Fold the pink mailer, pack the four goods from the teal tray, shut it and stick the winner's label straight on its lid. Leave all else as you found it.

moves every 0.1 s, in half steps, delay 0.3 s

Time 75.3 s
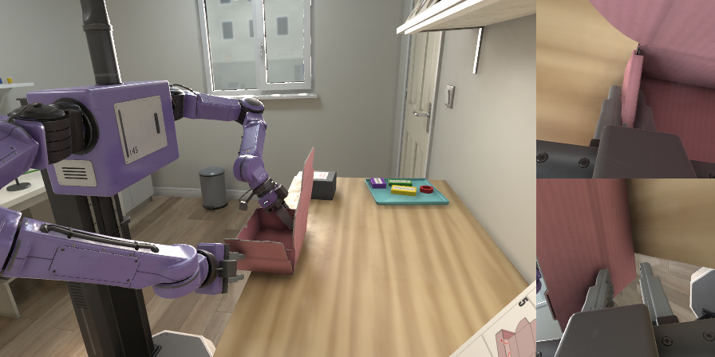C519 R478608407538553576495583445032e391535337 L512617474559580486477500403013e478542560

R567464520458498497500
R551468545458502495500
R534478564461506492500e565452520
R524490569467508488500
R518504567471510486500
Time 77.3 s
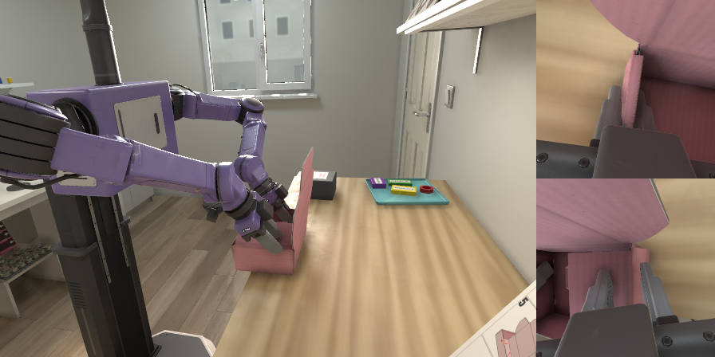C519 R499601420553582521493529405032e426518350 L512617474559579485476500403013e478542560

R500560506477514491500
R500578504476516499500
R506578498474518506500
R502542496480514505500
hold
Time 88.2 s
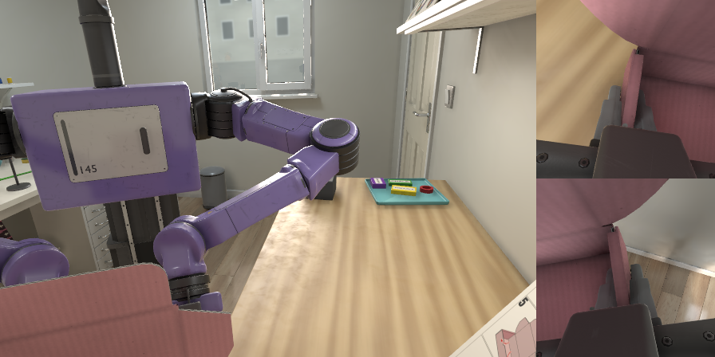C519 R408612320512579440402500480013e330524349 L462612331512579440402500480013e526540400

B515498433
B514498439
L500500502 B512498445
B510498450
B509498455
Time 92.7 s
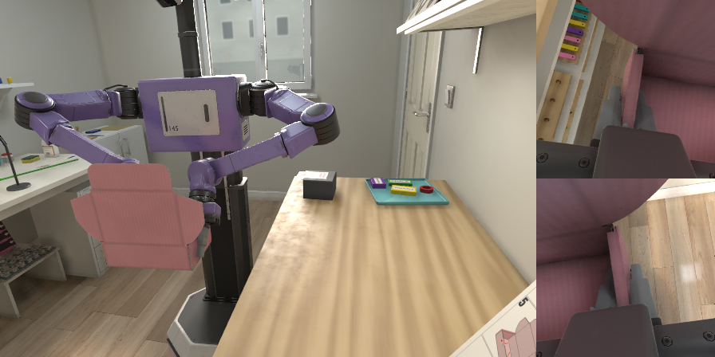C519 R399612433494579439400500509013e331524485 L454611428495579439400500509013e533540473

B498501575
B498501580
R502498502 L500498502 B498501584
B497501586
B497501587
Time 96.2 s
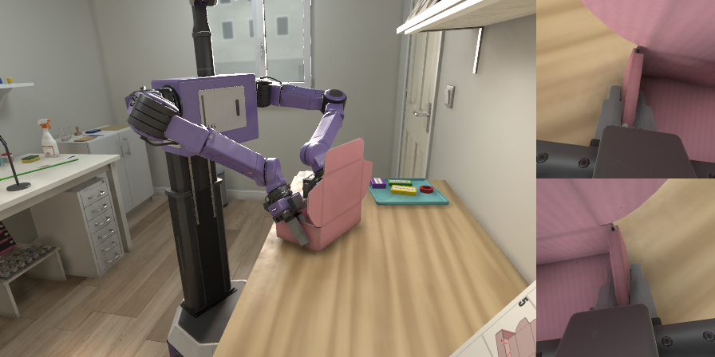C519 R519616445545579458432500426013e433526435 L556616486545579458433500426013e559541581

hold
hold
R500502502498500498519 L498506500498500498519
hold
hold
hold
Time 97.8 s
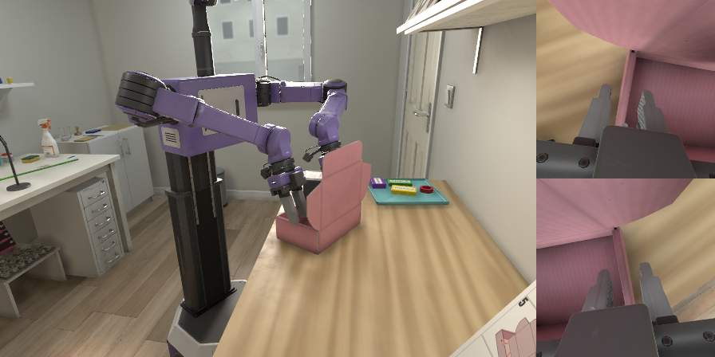C519 R512597448522595480432500426032e427512434 L552597492522595480432500426032e560529583

R454474495526500526500 L501472546526500526500
R472484496515500517500 L502484528515500517500
hold
hold
hold
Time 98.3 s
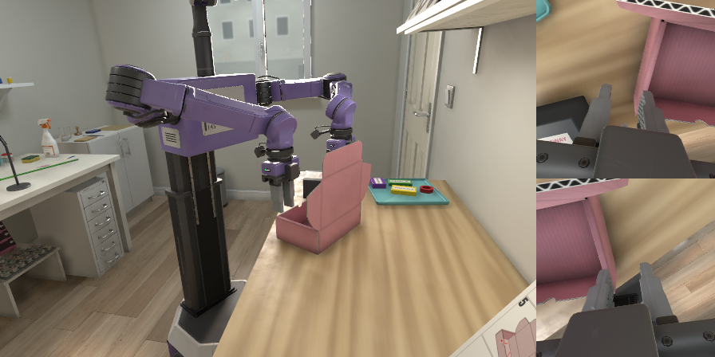C519 R502590447501600500433501426032e423510434 L552590502500600499432500427032e560524585

hold
R460498500 L528486524500484500540
R422494501e423498485 L555474549500470500540e501490552
R392492503 L576462567500460500540e502490570
R388490503 L576460569500458500522
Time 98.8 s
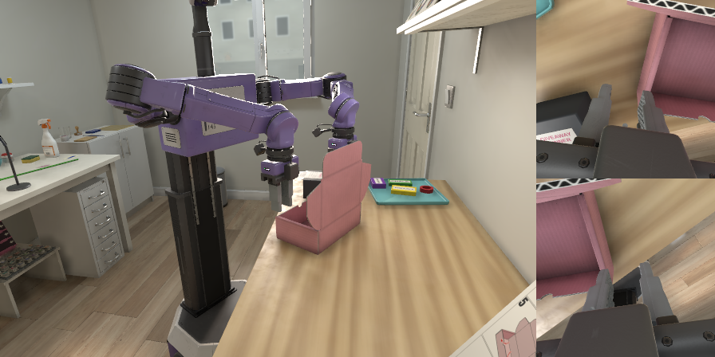C519 R499590447500600500433500426032e422509434 L555589504500600500436500423064e560523586

R388492503e386510497 L578462569500458500500
R388496501 L580466569502458500500
R388494499 L580466569502458500500
R394492501 L580462569502458500500
R426494503 L580462569500458498500
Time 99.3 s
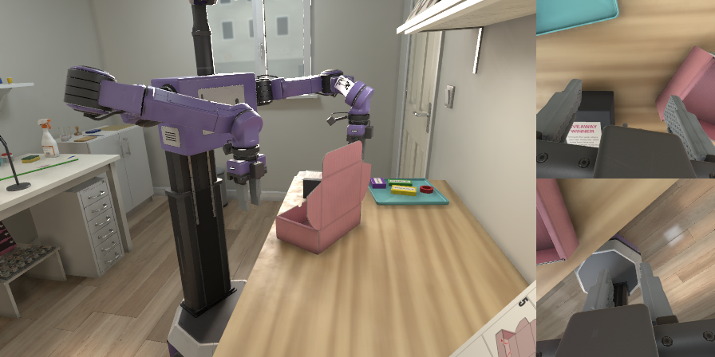C519 R476588448501600500433500426032e397511431 L571581518499600499461499408094e560521601

R464498502 L578462569500458498500
L580464569500458500500e490496537
L578468565502460500500e492498529
L555478545502474500500e495500516
hold
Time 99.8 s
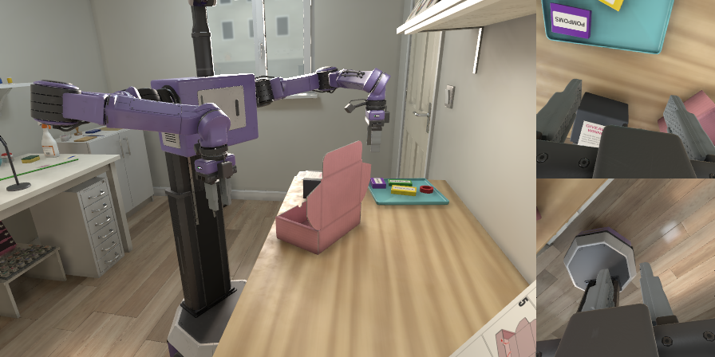C519 R462587448501600500433500426032e381515434 L588573534500600499493499400094e557518612

L502496504500498500500
hold
hold
hold
hold
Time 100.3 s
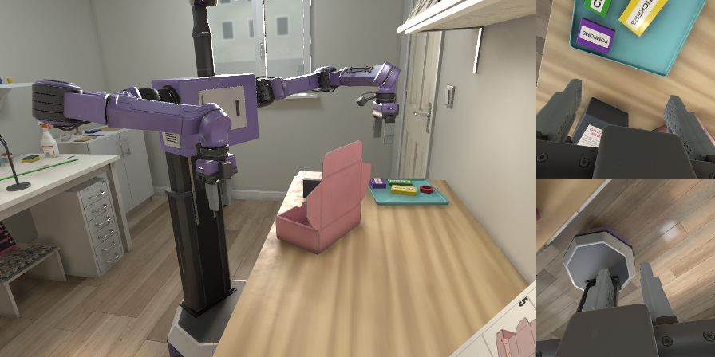C519 R462587448500600500433500426032e381515434 L595570540500600500505500400094e557518614

L520530497500512500477
L542560493500526500500
L560586492500534500500
L564592492500536500500
L564592492500536498500e513538455
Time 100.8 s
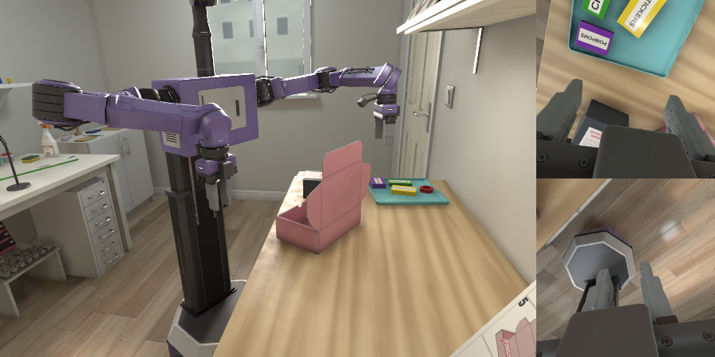C519 R462587448500600500433500426032e381515434 L600576539499600500495500400071e557519612

L562588492500538498500e511542453
L560588492500538498500
L558584492500534498500
L540560496498524498500
L520530497
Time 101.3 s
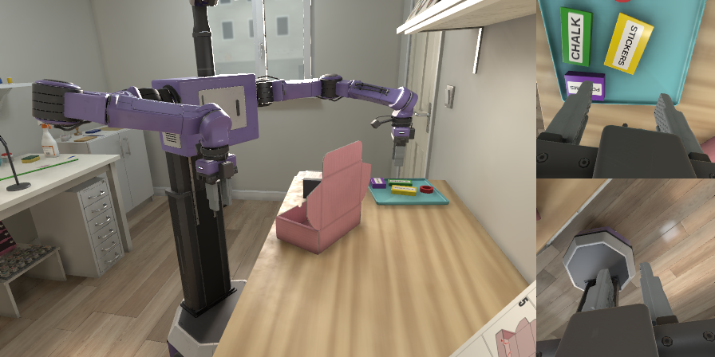C519 R462587448500600500433500426032e381515434 L612594538499600500470500405071e560527602

L506506500
hold
hold
hold
hold
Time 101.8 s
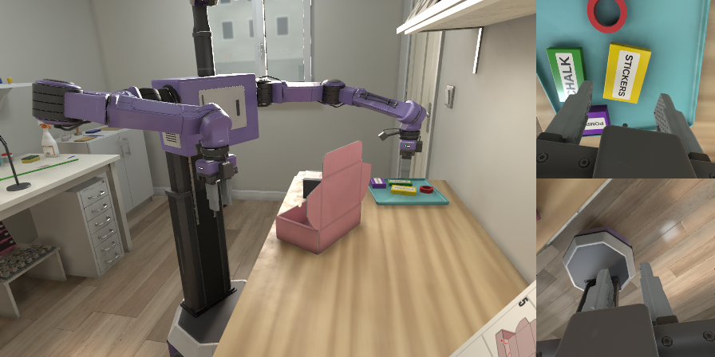C519 R462587448500600500433500426032e381515434 L617602537500600500460500408071e561531597

hold
L502500500
hold
hold
hold
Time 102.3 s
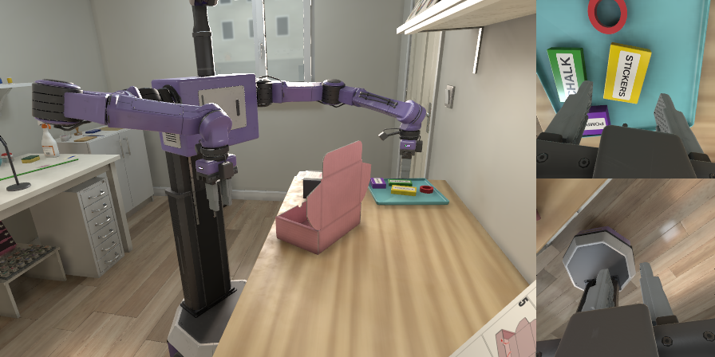C519 R462587448500600500433500426032e381515434 L618602537500600500460500408071e561531597

L500526500
L500552500
L498572502
L500572500500502500500
L500564500e497532484
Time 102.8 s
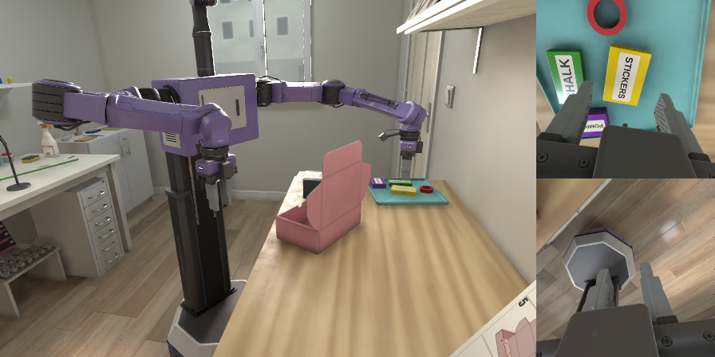C519 R462587448500600500433500426032e381515434 L618608537500600500460500408071e561532595

L500550500e497528486
L498530500
hold
L500502500
hold
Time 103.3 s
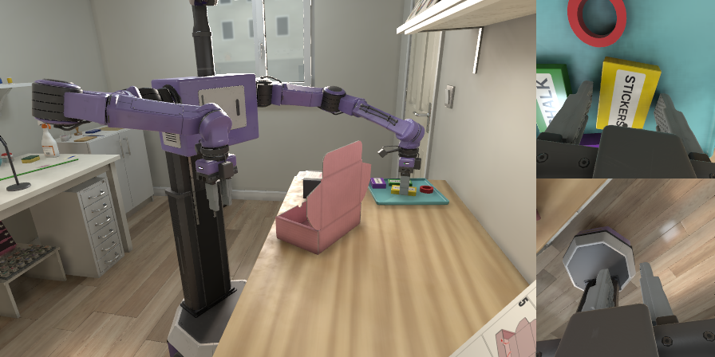C519 R462587448500600500433500426032e381514434 L618619537500600500460500409071e560538592

hold
L500500500500500500496
hold
L500500500500500500496
hold
L500500500500500500496
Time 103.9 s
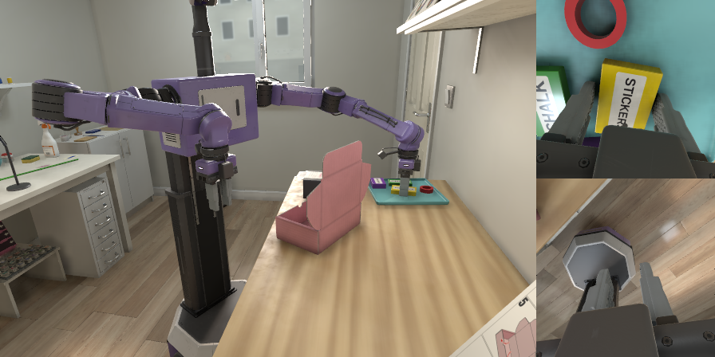C519 R462587448500600500433500426032e381514434 L618619537500600500460500409067e560538592

hold
L500500500500500500496
hold
L500500500500500500496
hold
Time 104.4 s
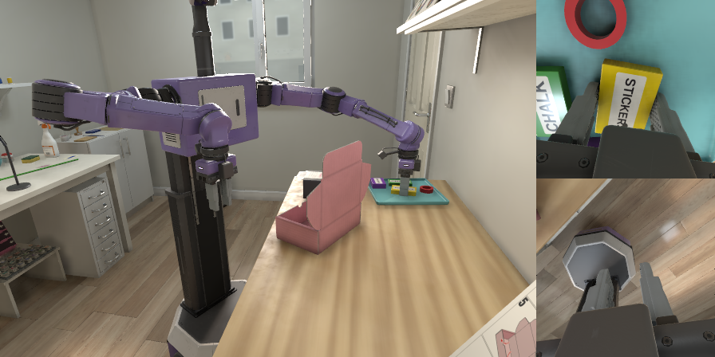C519 R462587448500600500433500426032e381514434 L618619537500600500460500409055e560538592

L500500500500500500496
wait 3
L500480500
L500446500
L494418498
L482408497
L459422490500502500500e502470536
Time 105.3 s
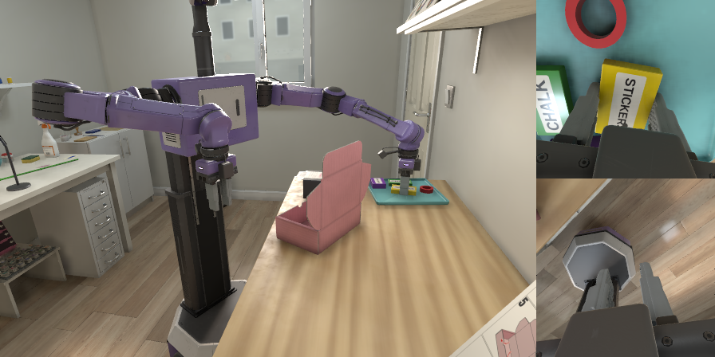C519 R462587448500600500433500426032e381514434 L618614537500600500460500409054e560537593

L435442480502504502500
L414464471502508502500
L404474464500508502500
L397484456500510500500
L393488446500510502500e502492500
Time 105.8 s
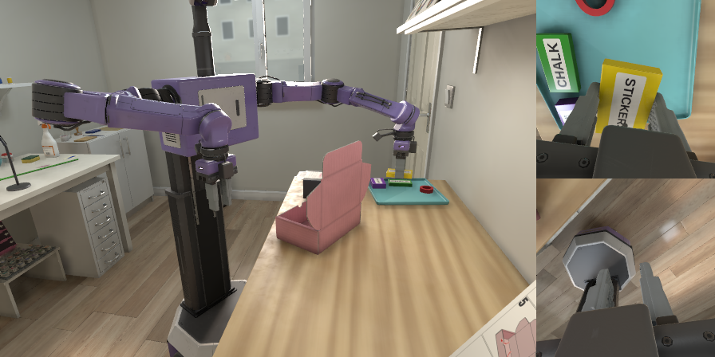C519 R462587448500600500433500426032e381515434 L608600534500600500458500409054e560529601

L388492439500512502500e503498484
L388496431500514502500e502500472
L390500431500514500500e504498460
L394500430500514500500e503496452
L396500432500514502500e503498444
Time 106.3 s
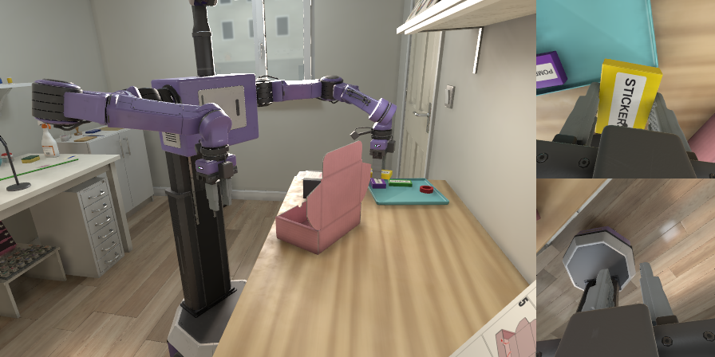C519 R462587448500600500433500426032e381514434 L584598521500600500450500413054e560527600

L396498430500514502500e500498438
L393500426500514502500
L391500423498514500500
L399500420498514500500e489500415
Re496508500 L415498421498512500500
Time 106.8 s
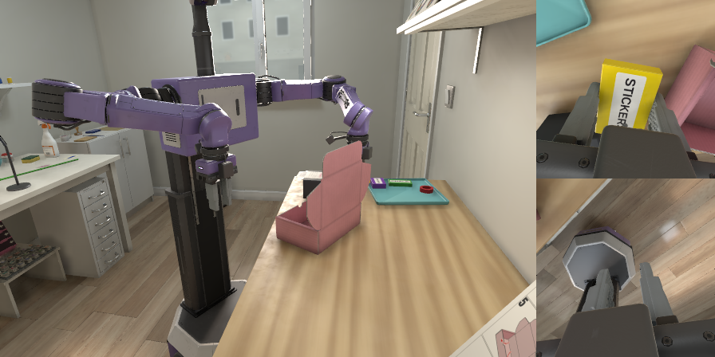C519 R462587448500600500433500426032e382514434 L558598504500600501440500420054e561526588

L433502422500510500500
L449510423500510500500
L464526434
L479554457498504500500
L491578481498502500500e486546473
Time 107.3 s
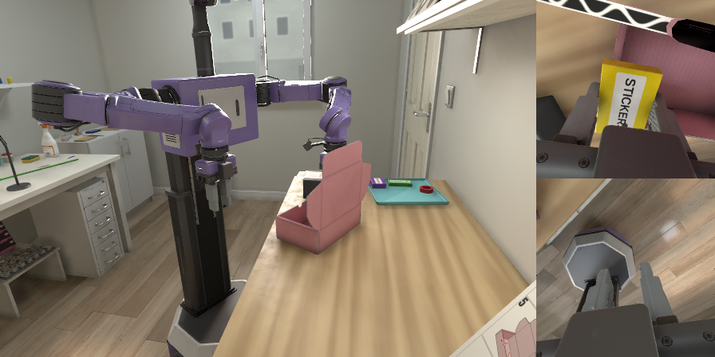C519 R462587448500600500433500426032e381515434 L542598488500600501434501425054e557527568

L500592494e491550489
L502586500e492548493
L502568502e494536496
L500540500
L500520502
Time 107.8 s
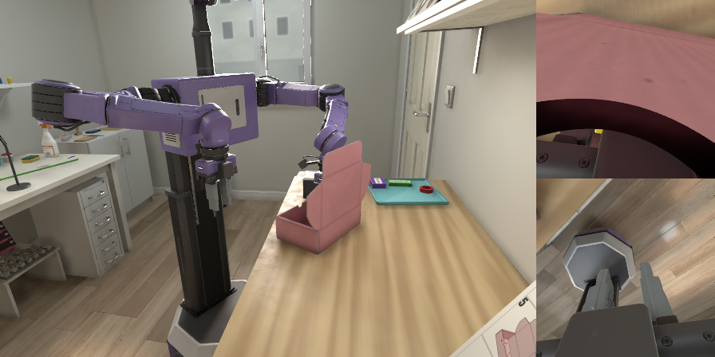C519 R462588448500600500433500426032e381515434 L539614482500600500432500427054e553535561

hold
hold
hold
hold
hold
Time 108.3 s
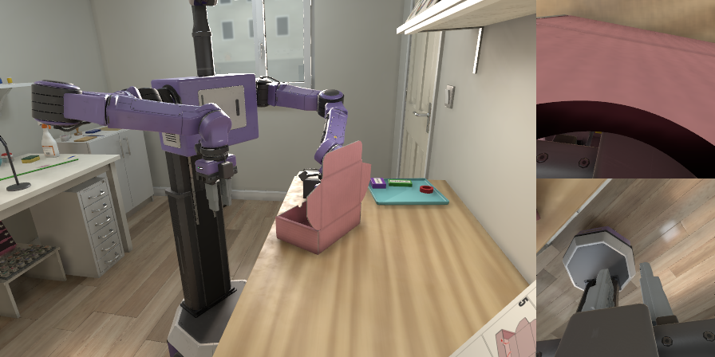C519 R462587448500600500433500426032e381515434 L539620482500600500432500427054e552538560

hold
L498498500
hold
hold
hold
L500500502500500500512
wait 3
L500492500
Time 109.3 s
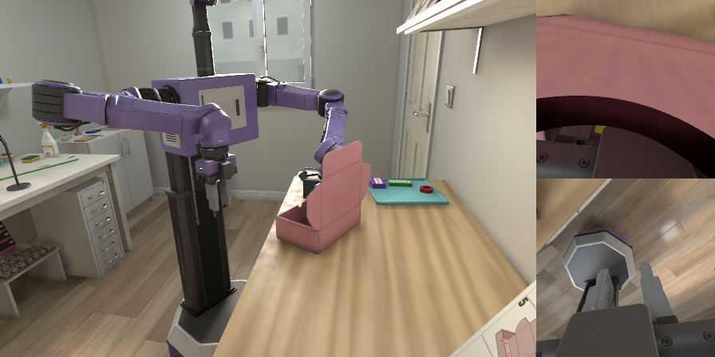C519 R462587448500600500433500426032e381515434 L539619482500600500432500427066e553538560

L500454500
L500412500e511456511
L506386508e515444523
L515388521e518446533
Re498498500 L533408546e524450557
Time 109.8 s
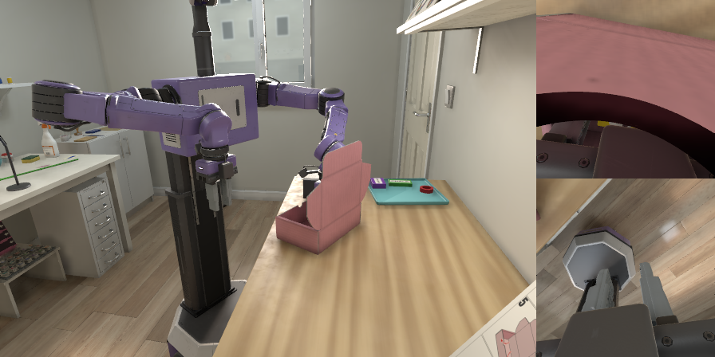C519 R462588448500600500433500426032e381515434 L539610482500600500432500427066e554534561

L550430569e527464579
L569452584e525476589
L581464585502496500500e519482589
L595478578502494500500e515494585
Re498502500 L605486572502492500500e511502575
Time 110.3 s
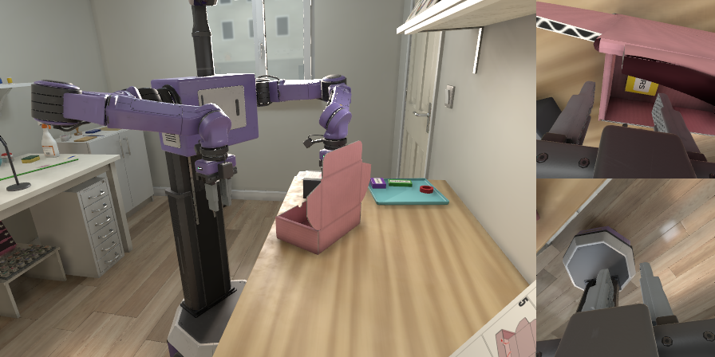C519 R462587448500600500433500426032e381514434 L547593492500600499432500427066e559524575

L610496569500490502500e506504566
L610506569500488500500e502506562
L608506569500484500500e500506558
L605512574502482500500e499508548
L601516578502480500500e497514550
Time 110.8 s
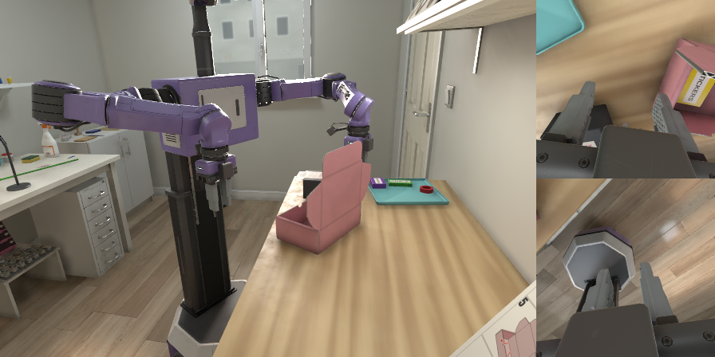C519 R462587448500600500433500426032e381515434 L572590511500600499438499422066e561524592

L597520580502478500500
L597522582500476498500
L595524582500476498500
L595522582500476498500
Re502500500 L595522582500478500500e497514520
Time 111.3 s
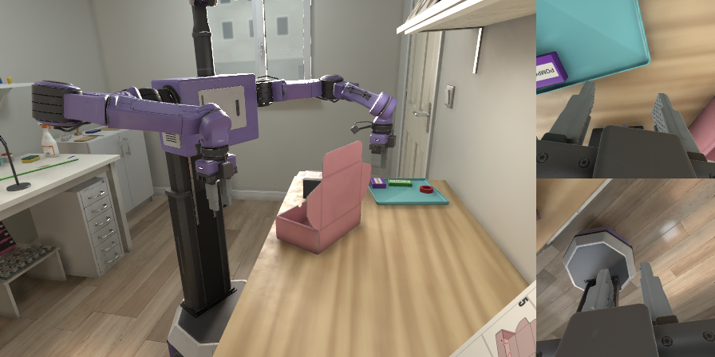C519 R462587448500600500433500426032e381515434 L595594528500600500452500412066e560526603

L597522582500476500500e497516512
L597522582500476500500e500518500
L597522582500476498500e503514490
L589522577500478498500e505512482
L561514552500486498500e503510484
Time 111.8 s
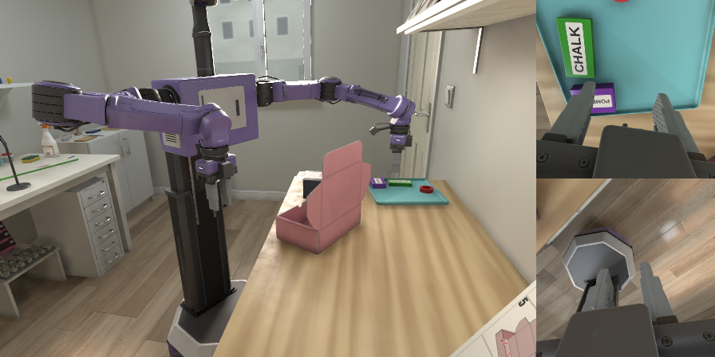C519 R462587448500600500433500426032e381515434 L617599547499600500469499405066e559529607

L530506524
hold
hold
hold
hold
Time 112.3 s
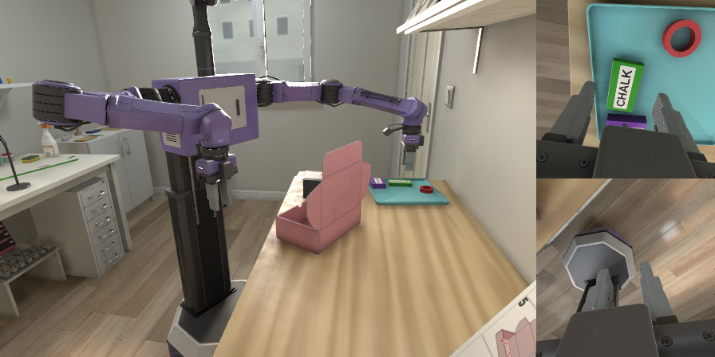C519 R462587448500600500433500426032e381515434 L627602556500600499476499403066e560531604

L500500500
L500514500500498500488
L500540500
L500564500
L500572500
L500568500
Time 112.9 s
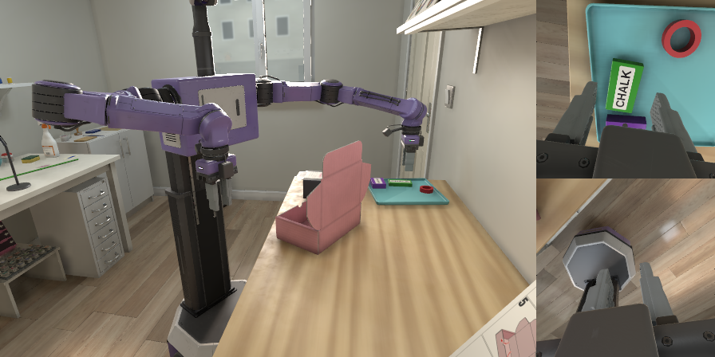C519 R462587448500600500433500426032e381515434 L627606556500600500477500403054e560532604

L500556500
L500540500
hold
hold
hold
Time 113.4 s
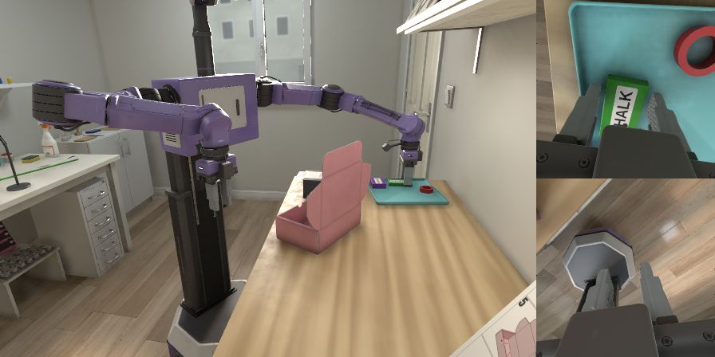C519 R462587448500600500433500426032e381515434 L627619556500600500477500403054e560537599

L500500502500500500496
hold
L500500500500500500496
hold
L498500500500500500496
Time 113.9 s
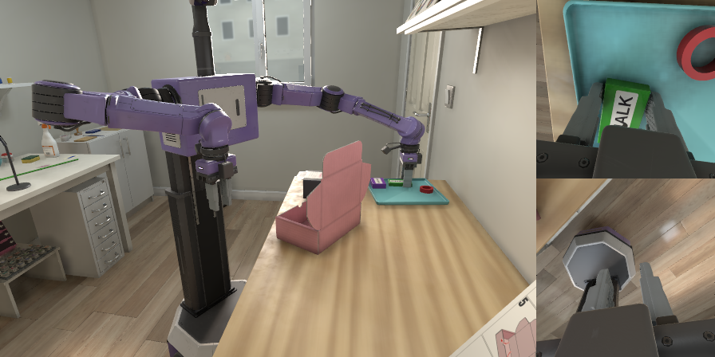C519 R462587448500600500433500426032e381515434 L627619556500600500477500403046e560537599

hold
L500500500500500500496
hold
L500500500
hold
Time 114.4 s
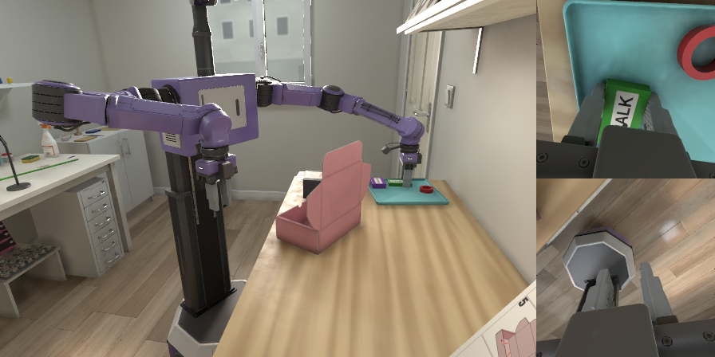C519 R462587448500600500433500426032e381515434 L627619556500600500477500403045e560537599

L500494500
L500462500e501490514
L498428500e502476526
L490408493500498500500
L473412484500496500500
L446432463502488500500
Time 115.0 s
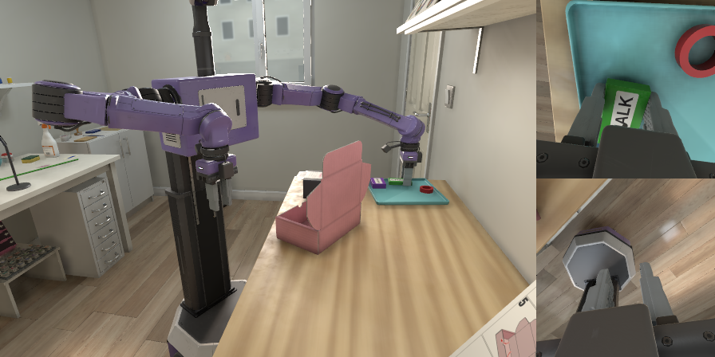C519 R462588448500600500433500426032e381515434 L627614556500600500477500403045e560536601

L423454447502482502500
L406468434500478502500e493482520
L400474430500478502500e497488514
L398474430500478502500e496488506
L398474430500476502500e500484496
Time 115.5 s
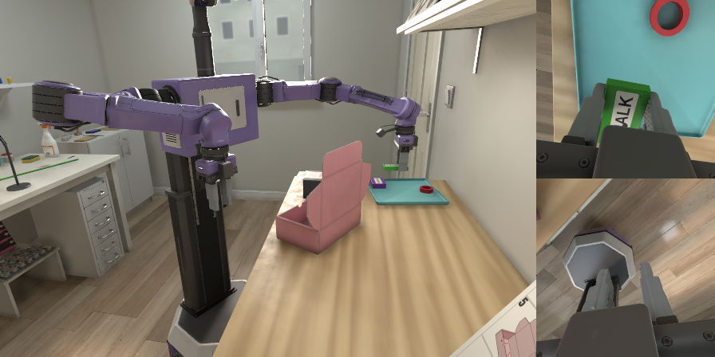C519 R462587448500600500433500426032e381515434 L615599547500600500486500401045e559528608

L397474428500476502500e501486490
L397474428500476500500
L395474428500476500500
L396476430500476500500
L396478430498474502500
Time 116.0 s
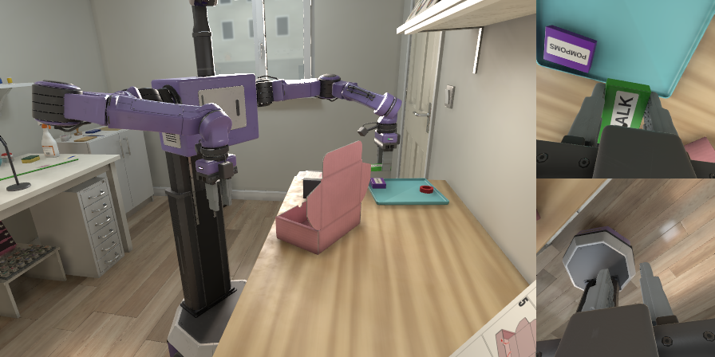C519 R462587448500600500433500426032e381515434 L592593532500600500505500400045e559525608

L394484434498470502500e505486454
L394488436500466502500
L392494438500462500500
L396500434500462500500e500484434
L400504430498462500500
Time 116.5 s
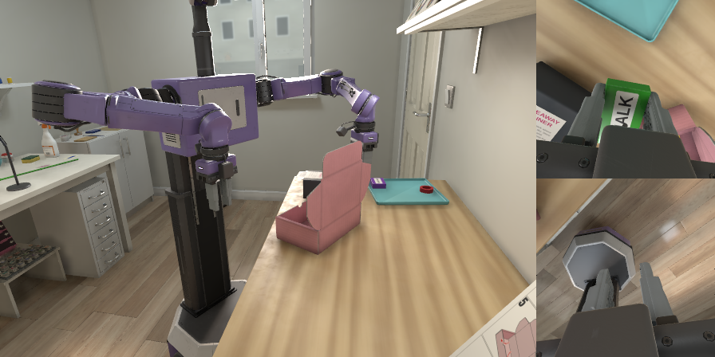C519 R462587448500600500433500426032e381515434 L568589516500600500526500404045e560521598

L407510422498466502500
L417514413500468500500e484488401
L426518404500472500500e475490391
L430522398500474500500e461476382
L433522396498474500500e444458377
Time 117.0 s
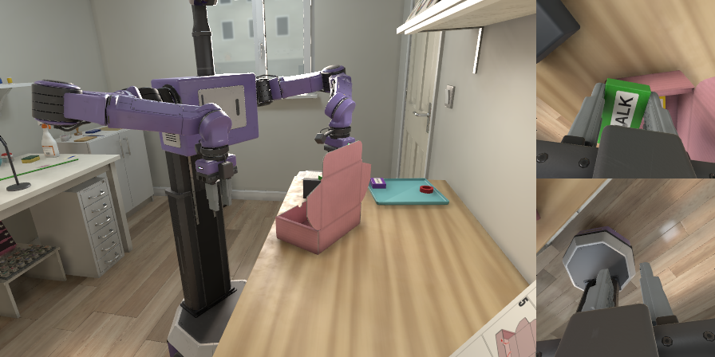C519 R462587448500600500433500426032e381515434 L546590500500600500552500415045e559517580

L435522396498474500500e431454380
L440524400498476500500e419462385
L444530409498478500500e415476395
L462550434498486500500e427492416
L480572461498492500500e444508439
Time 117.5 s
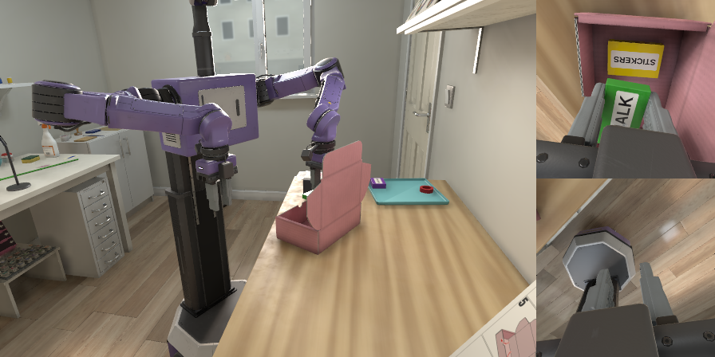C519 R462587448500600500433500426032e381515434 L530597475500600501570501428045e546510553

L493590484e459522454
L500592494e466528462
L504578498e472524474
L502558500498500498500
L502532500
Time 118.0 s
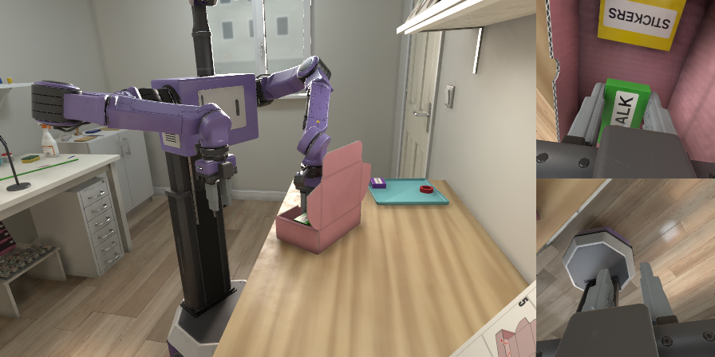C519 R462587448500600500433500426032e381515434 L525612467499600501573501432045e533512537

hold
hold
hold
hold
L500500502500500500512
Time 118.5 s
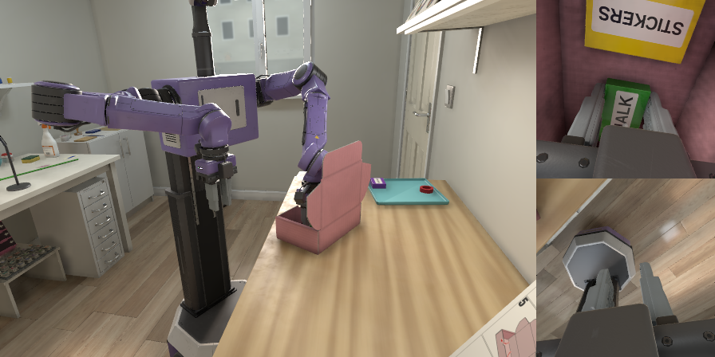C519 R462587448500600500433500426032e381515434 L526619467500600500573500432045e531515535

hold
L500500500
hold
L500476500
L500432500
L504396506e491418519
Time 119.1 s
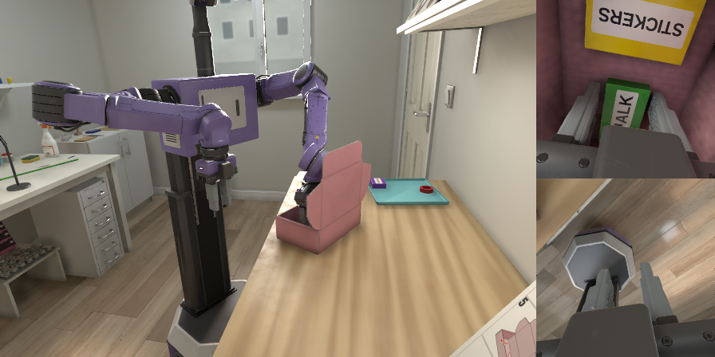C519 R462587448500600500433500426032e381515434 L526619467500600500573500432057e531515535

L511388515500498500500e483406523
L526406536e486408533
L548434561502496500500e501420548
L567458584502494500500
L578472597502492502500
